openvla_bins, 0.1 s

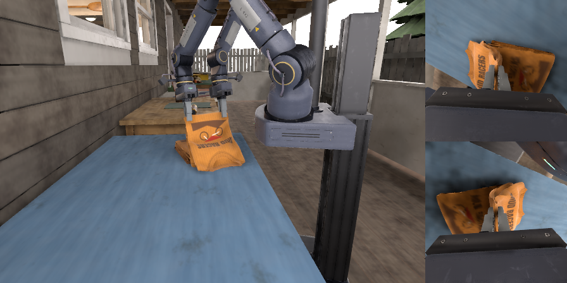R 43 -110 1064, 10 99 10, 42 5 -91, 7. L -92 -91 1004, 10 99 10, -42 -5 91, 6. Base. Camera 363, -2 -96 -28

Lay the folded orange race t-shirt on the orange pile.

126 131 133 125 128 126 13 127 132 133 125 128 126 14 128 128 128
